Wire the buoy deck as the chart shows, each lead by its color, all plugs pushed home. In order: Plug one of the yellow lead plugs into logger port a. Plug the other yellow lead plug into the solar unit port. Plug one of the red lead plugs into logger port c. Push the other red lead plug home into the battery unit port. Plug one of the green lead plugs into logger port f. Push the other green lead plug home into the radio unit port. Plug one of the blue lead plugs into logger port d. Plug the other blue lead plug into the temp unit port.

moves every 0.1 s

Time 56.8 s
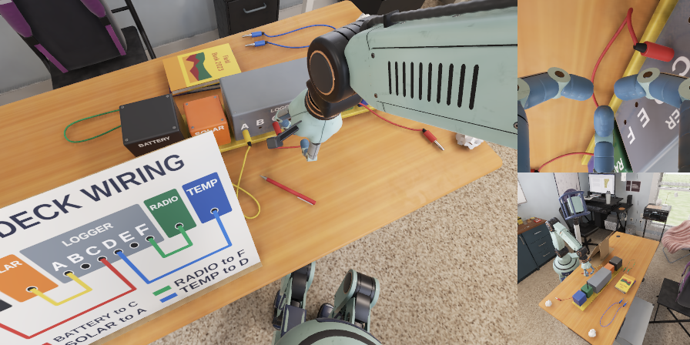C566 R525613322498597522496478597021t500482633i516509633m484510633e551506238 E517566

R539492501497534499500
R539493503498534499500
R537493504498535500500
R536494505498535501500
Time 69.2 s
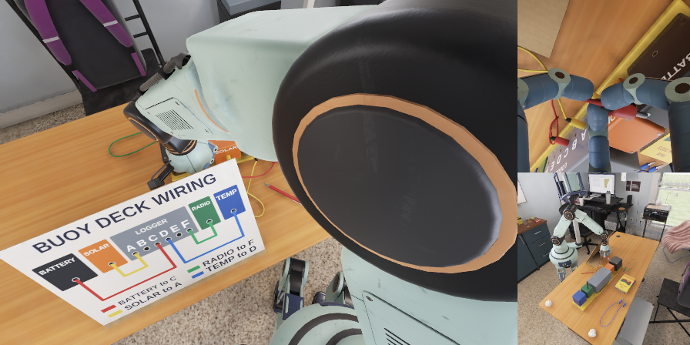C566 R463639313503600507461495592008t500482633i507503627m490500629e516523266 E517566

R497501496
hold
hold
R502504495499503503500
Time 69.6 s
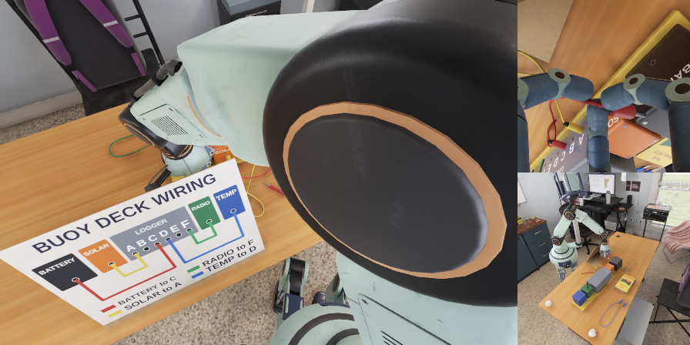C566 R462640312502600507460495591008t500482633i507503627m490500629e515523266 E517566

R503510491497505505500
R498519492497503506500
R491527494498499507500
R488528497499497506500
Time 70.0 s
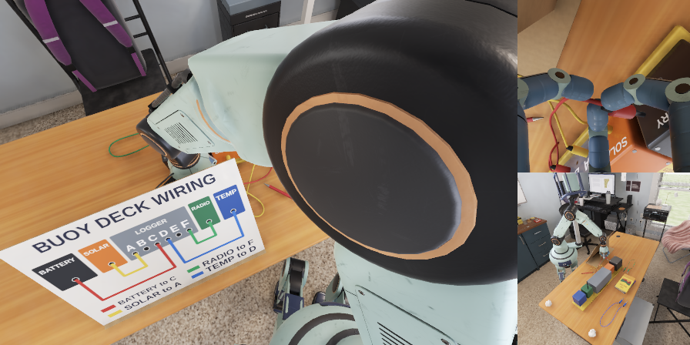C566 R461647308494600503463495593007t500482633i507503627m490500629e515524268 E517566

R488524498499496505500
R488517500500495505500
R490512501501496504500
R494506500501498502500
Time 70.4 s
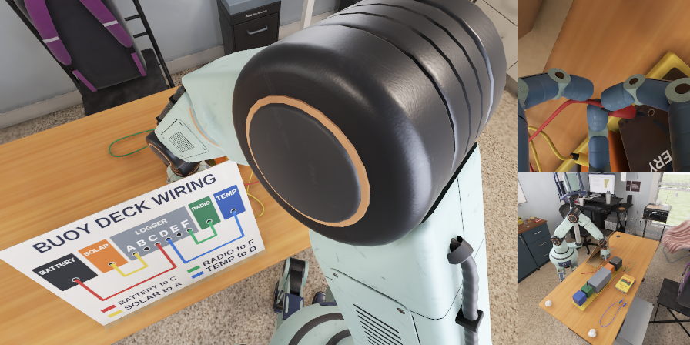C566 R456656308487599502458492591008t500482633i506503627m490500629e511529272 E517566

R498501500501499501500
R500500500
hold
hold
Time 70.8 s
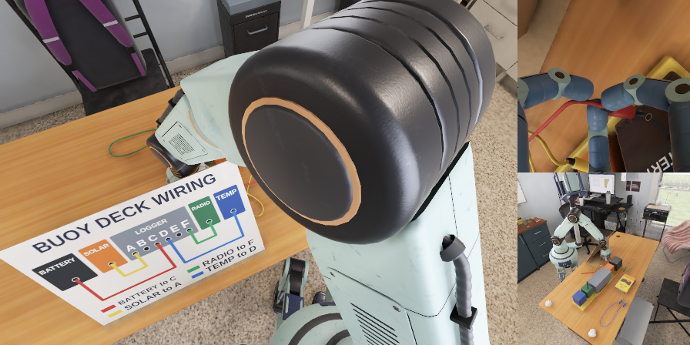C566 R455656308486599503457491590008t500482633i506503627m490500629e511529272 E517566

R499500503
R498500506
R497500507
R498501506
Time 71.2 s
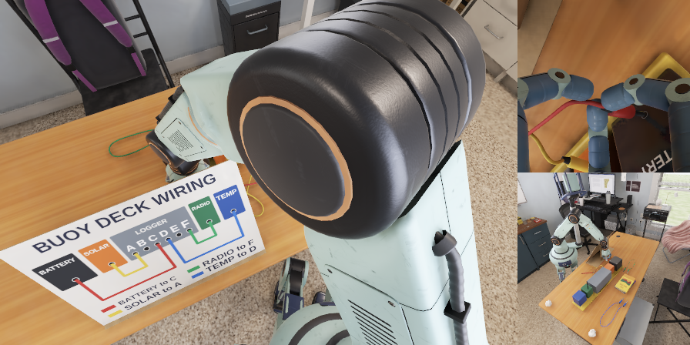C566 R455656310486599503457491590008t500482633i506503627m490499629e510530272 E517566

R499504503501501500500
R500508500502502501500
R500509500502502501500
R500508501502503501500
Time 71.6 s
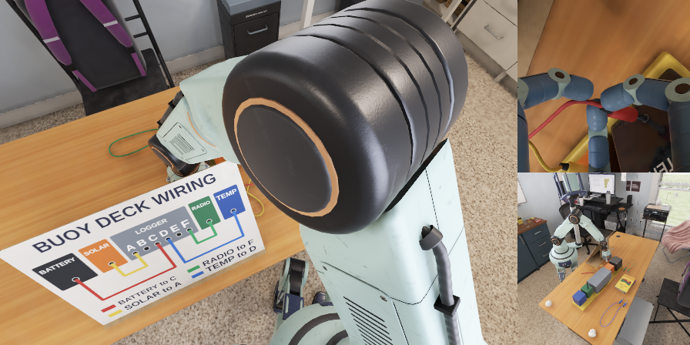C566 R455659311486599505459489591007t500482633i506502626m490499629e509531273 E517566

R499507502502503501500
R498507503502502501500
R499505503
hold
